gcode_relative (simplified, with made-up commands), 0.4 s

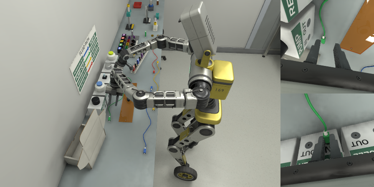R 649 -138 55, 38 7 -92, -14 99 2, 13. L 567 171 85, 9 44 -90, -98 -14 -16, 32. Base. Camera 168 928 1047, 18 -66 -72, -97 -24 -3

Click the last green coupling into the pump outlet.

T1 G91 G1 X0.1 Y1.2 Z-0.1 A0.0 B0.0 C0.0 S0.0
T2 G91 G1 X0.6 Y16.8 Z-11.8 A0.5 B-4.6 C2.8 S22.0
M100 (base) -0.3 0.0 0.0
